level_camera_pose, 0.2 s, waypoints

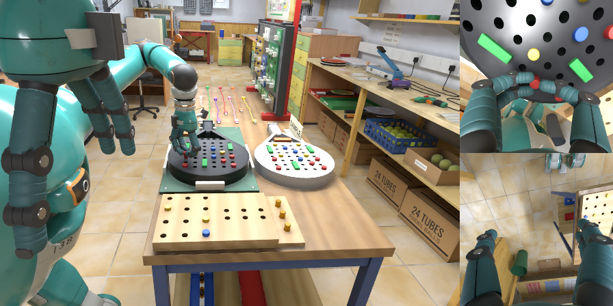R -123 136 221, 0 100 0, 4 0 100, 126, tips 0 -75 146, 12 74 147, -12 74 147. L -117 397 781, 0 100 0, 67 0 -74, 6, tips 0 12 129, 12 -11 130, -12 -10 131. Base. Camera 445, 2 44 90, 100 -4 0
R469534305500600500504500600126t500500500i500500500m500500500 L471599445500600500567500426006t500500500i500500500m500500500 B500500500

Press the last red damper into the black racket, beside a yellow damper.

L471600445500600500567500426000t500492496i500509495m500508496
